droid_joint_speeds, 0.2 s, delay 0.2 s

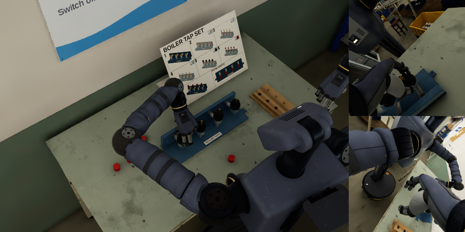R joints 148 96 -109 125 -32 109 124, 230 -330 1092, 0 0 -100, -34 94 0, 53, tips 15 13 124, 24 81 125, 6 81 125, -10 40 66, -22 39 60. L joints 97 32 -104 91 128 -99 -122, 435 145 905, 1 -1 -100, 100 2 1, 35, tips 18 -21 124, 23 -71 126, 6 -71 125, -10 -42 56, -22 -42 51. Torso joints 621. Base. Camera -253 512 2139, 53 -25 -81, -43 -90 0

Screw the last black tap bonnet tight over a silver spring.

[0.00, -0.01, 0.00, -0.01, 0.01, 0.00, 0.00, 0.44, 0.000, 0.000, 0.000, 0.000, 0.000, 0.000, 0.000, 0.000, 0.000, 0.000, 0.000, 0.000, 0.000, 0.000, 0.000, 0.23, -0.19, -0.27, 0.17, -0.21, -0.07, -0.86, 0.81, -0.008, -0.002, 0.000, 0.000, 0.000, 0.000, 0.000, 0.000, 0.000, 0.000, 0.000, 0.000, 0.000, 0.000, 0.000, -0.006, 0.000, 0.000, 0.00]
